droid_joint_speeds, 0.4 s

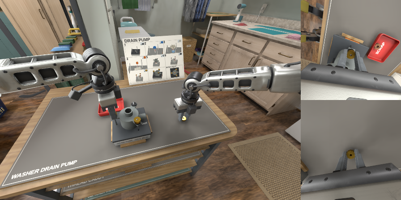R joints 91 48 -112 98 -93 69 -134, 448 -238 25, 0 0 -100, 7 -100 0, 23. L joints 92 27 -94 96 -88 87 -9, 444 76 127, 0 0 -100, 98 21 0, 23. Torso joints 367. Base. Camera 122 -15 467, 73 -13 -67, -18 -98 0

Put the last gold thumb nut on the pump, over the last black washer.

[0.06, 0.03, 0.03, 0.05, 0.04, 0.07, 0.00, 1.00, -0.03, 0.01, 0.04, 0.02, -0.03, 0.03, -1.89, 1.00, 0.000, 0.000, 0.000, 0.000]
